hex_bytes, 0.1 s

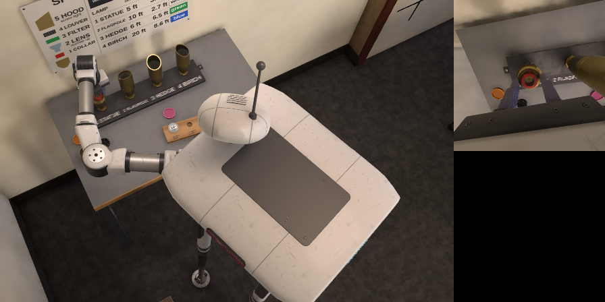R -433 1597 950, -4 100 6, 84 0 55, 43. Base. Camera 1719, 4 91 41, 100 -5 0

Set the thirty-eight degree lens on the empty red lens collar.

8037FF7DF7F87F58009BD800800800
